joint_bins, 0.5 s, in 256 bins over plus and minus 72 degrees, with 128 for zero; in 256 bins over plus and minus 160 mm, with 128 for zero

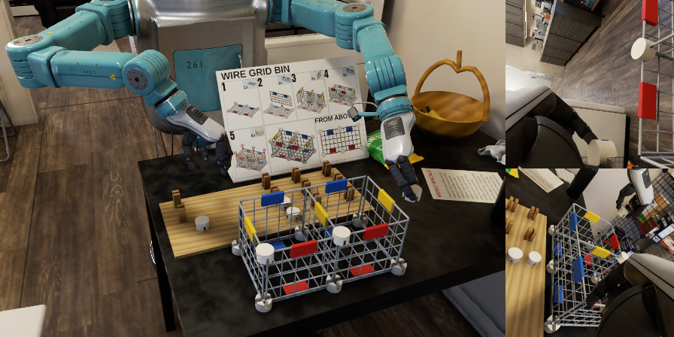R joints 96 41 -83 93 88 -58 -3, 579 -123 198, -1 0 -100, 59 81 -1, 33, tips 15 13 124, 15 80 125, 6 43 74. L joints 103 18 -100 43 76 -38 -12, 794 211 206, 37 34 -87, -78 62 -9, 15, tips 15 -25 124, 16 -65 125, 7 -45 63. Torso joints 234. Camera 1319 -299 681, -79 29 -54, 34 94 0

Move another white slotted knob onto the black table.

128 128 128 128 128 128 128 90 128 128 128 128 128 128 128 128 128 120 125 129 120 125 134 127 1 128 128 128 128 128 128 128 128 128 128
